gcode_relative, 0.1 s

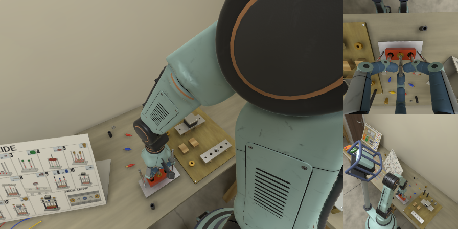R 284 68 116, 0 1 -100, 51 86 1, 12, tips 0 -15 132, 12 7 132, -12 7 132. Base. Camera 38 167 696, 56 -37 -74, -55 -84 0

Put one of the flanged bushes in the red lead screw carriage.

G91 G1 X0.0 Y0.0 Z2.0 A0.0 B0.0 C0.0 S13.3
